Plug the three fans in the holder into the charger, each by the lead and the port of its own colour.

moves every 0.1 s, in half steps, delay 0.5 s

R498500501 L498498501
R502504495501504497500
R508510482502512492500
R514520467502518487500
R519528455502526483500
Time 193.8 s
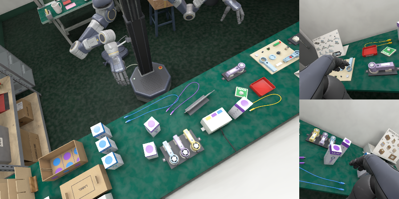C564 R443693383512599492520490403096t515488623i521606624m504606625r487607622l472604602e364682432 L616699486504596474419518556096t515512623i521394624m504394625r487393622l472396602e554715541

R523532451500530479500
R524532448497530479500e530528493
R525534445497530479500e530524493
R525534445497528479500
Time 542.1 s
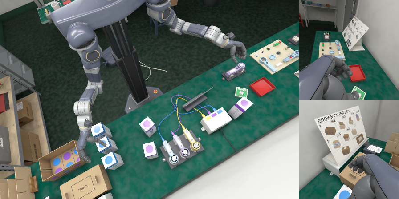C564 R407698273545577454430499429087t515495624i521598625m504598625r488598622l472598605e389707377 L612700404535570438413499450037t515480624i521427625m504427625r487427622l472424609e526695480

R470500498497512499500
R485500501
R494498501500502500500
hold
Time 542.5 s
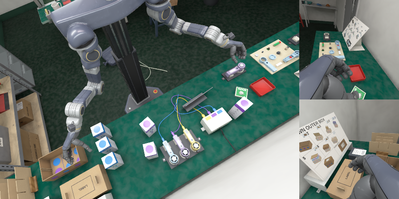C564 R389695269537572441415500447087t515495624i521598625m504598625r488598622l472598605e389707376 L612700404535570438413500450037t515480624i521427625m504427625r487427622l472424609e526695480

hold
R499500503
hold
hold
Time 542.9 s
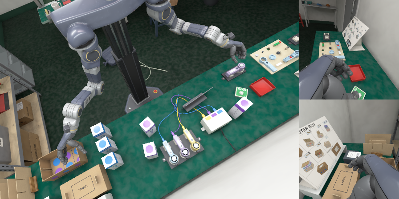C564 R384695269533571437411500454087t515495624i521598625m504598625r488598622l472598605e389707376 L612700404535570438413500450037t515480624i521427625m504427625r487427622l472424609e526695480

hold
hold
hold
hold
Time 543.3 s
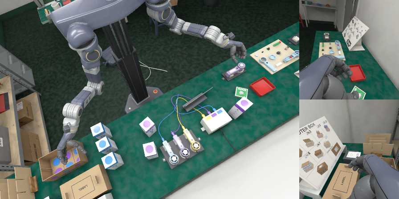C564 R384695269532571437411500454087t515495624i521598625m504598625r488598622l472598605e389707376 L612700404535570438413500450037t515480624i521427625m504427625r487427622l472424609e526695480

hold
hold
hold
hold
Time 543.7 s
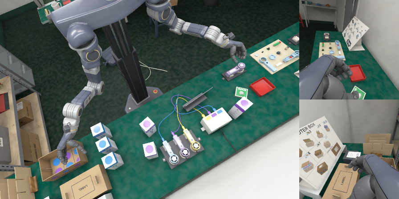C564 R384694269532571437411500454087t515495624i521598625m504598625r488598622l472598605e389707376 L612700404535570438413500450037t515480624i521427625m504427625r487427622l472424609e526695480

done
